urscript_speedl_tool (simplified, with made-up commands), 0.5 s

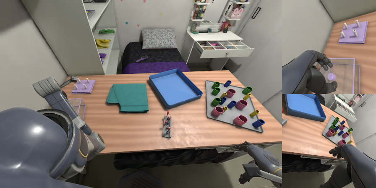R 372 480 79, 0 100 0, 41 0 91, 96, tips 15 -12 123, 21 106 124, 4 106 125, -13 107 122, -28 104 102. L -439 516 393, 0 100 0, 73 -1 -68, 39, tips 15 -20 124, 24 -74 125, 6 -73 125, -10 -40 66, -21 -39 60. Base. Head 24 49. Camera 665, 0 75 66, 100 0 0

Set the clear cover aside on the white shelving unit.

right: speedl(in_tool([0.000, 0.000, 0.000, 0.00, 0.00, 0.00]), a=5)
right: rq_move(0)
right: set_thumb([0.000, 0.000, 0.000])
right: set_index([0.000, 0.000, 0.000])
right: set_middle([0.000, 0.000, 0.000])
right: set_ring([0.000, 0.000, 0.000])
right: set_little([0.000, 0.000, 0.000])
left: speedl(in_tool([-0.050, -0.045, 0.012, 0.00, 0.01, -0.14]), a=5)
left: rq_move(152)
left: set_thumb([0.000, 0.000, 0.000])
left: set_index([0.000, 0.000, 0.000])
left: set_middle([0.000, 0.000, 0.000])
left: set_ring([0.000, 0.000, 0.000])
left: set_little([0.000, 0.000, 0.000])
set_base([0.000, 0.000, 0.000])
set_head([0.00, 0.00])
